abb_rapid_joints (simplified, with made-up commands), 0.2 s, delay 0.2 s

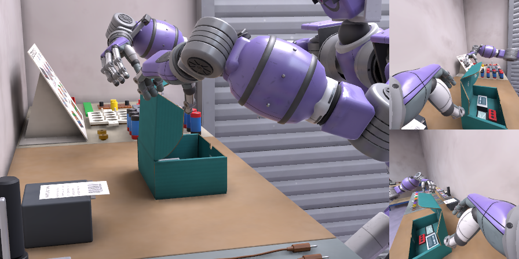R joints 117 45 -58 57 130 -85 -20, 596 -195 1035, -35 59 -73, 69 69 22, 60, tips 15 10 124, 21 85 126, 4 84 126, -13 85 122. L joints 105 51 -45 79 125 -73 -21, 571 169 1039, -16 -61 -78, -60 69 -41, 60, tips 15 -9 125, 21 -84 126, 4 -84 125, -12 -84 122. Torso joints 310. Base. Camera 767 1183 1197, -22 -95 -21, -97 23 -1
T_ROB_R: MoveAbsJ [116.7,44.8,-58.1,56.9,129.9,-85.1,-19.6], v10, fine, tool0;
T_ROB_R: g_MoveTo 59.8;
T_ROB_R: Set_thumb [15.0,9.7,124.3];
T_ROB_R: Set_index [20.7,84.6,125.5];
T_ROB_R: Set_middle [3.9,84.5,125.5];
T_ROB_R: Set_ring [-12.7,84.8,121.6];
T_ROB_L: MoveAbsJ [104.8,51.2,-45.4,79.0,125.2,-72.9,-21.3], v10, fine, tool0;
T_ROB_L: g_MoveTo 60.3;
T_ROB_L: Set_thumb [15.3,-8.8,124.5];
T_ROB_L: Set_index [21.1,-84.0,125.6];
T_ROB_L: Set_middle [4.2,-84.3,125.5];
T_ROB_L: Set_ring [-12.4,-84.5,121.6];
Set_torso [309.9];
Set_base [0.0,0.0,0.0];

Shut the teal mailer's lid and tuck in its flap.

T_ROB_R: MoveAbsJ [112.4,44.3,-57.4,56.8,129.0,-83.1,-22.8], v150, fine, tool0;
T_ROB_R: g_MoveTo 59.9;
T_ROB_R: Set_thumb [15.0,9.5,124.3];
T_ROB_R: Set_index [20.8,84.3,125.5];
T_ROB_R: Set_middle [4.0,84.2,125.6];
T_ROB_R: Set_ring [-12.7,85.5,121.6];
T_ROB_L: MoveAbsJ [106.4,45.3,-50.0,67.8,122.7,-77.6,-14.5], v300, fine, tool0;
T_ROB_L: g_MoveTo 60.7;
T_ROB_L: Set_thumb [14.9,-8.3,124.9];
T_ROB_L: Set_index [21.0,-84.2,125.6];
T_ROB_L: Set_middle [4.3,-84.2,125.5];
T_ROB_L: Set_ring [-12.4,-84.5,121.7];
Set_base [0.1,0.0,0.0];
